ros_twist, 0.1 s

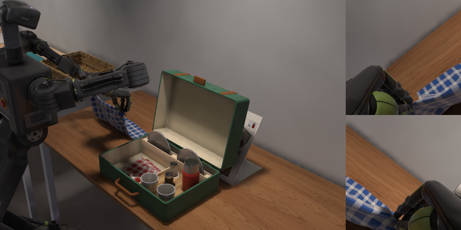R 450 -75 160, 16 1 -99, 99 0 16, 0, tips 15 36 125, 23 50 126, 4 51 125, -12 47 122, -28 49 110. L 451 155 163, 16 1 -99, -99 -1 -16, 0, tips 16 -38 125, 22 -50 126, 4 -50 126, -13 -46 122, -28 -49 109. Base. Camera -541 -1508 1021, 60 65 -46, 74 -67 1

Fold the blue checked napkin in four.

right_twist: {linear: {x: -0.099, y: -0.004, z: -0.082}, angular: {x: -0.03, y: -0.03, z: 0.00}}
right_gripper: {position: 0.000}
right_thumb: {thumb_x: 0.000, thumb_y: 0.000, thumb_z: 0.000}
right_index: {index_x: 0.000, index_y: 0.000, index_z: 0.000}
right_middle: {middle_x: 0.000, middle_y: 0.000, middle_z: 0.000}
right_ring: {ring_x: 0.000, ring_y: 0.000, ring_z: 0.000}
right_little: {little_x: 0.000, little_y: 0.000, little_z: 0.000}
left_twist: {linear: {x: -0.097, y: -0.002, z: -0.081}, angular: {x: 0.03, y: -0.04, z: 0.00}}
left_gripper: {position: 0.000}
left_thumb: {thumb_x: 0.000, thumb_y: 0.000, thumb_z: 0.000}
left_index: {index_x: 0.000, index_y: 0.000, index_z: 0.000}
left_middle: {middle_x: 0.000, middle_y: 0.000, middle_z: 0.000}
left_ring: {ring_x: 0.000, ring_y: 0.000, ring_z: 0.000}
left_little: {little_x: 0.000, little_y: 0.000, little_z: 0.000}
cmd_vel: {linear: {x: 0.000, y: 0.000}, angular: {z: 0.00}}
